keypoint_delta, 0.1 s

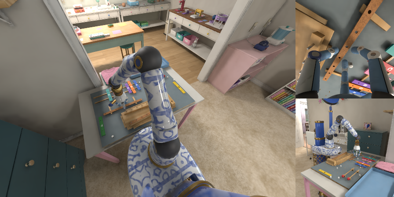R -198 678 441, 0 100 0, -46 0 89, 38, tips 0 -27 147, 24 14 146, -23 14 147. Base. Camera 719, 0 80 60, 100 0 0

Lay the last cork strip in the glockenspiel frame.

R501503500501500496497499504t500500500i500500500m500500500
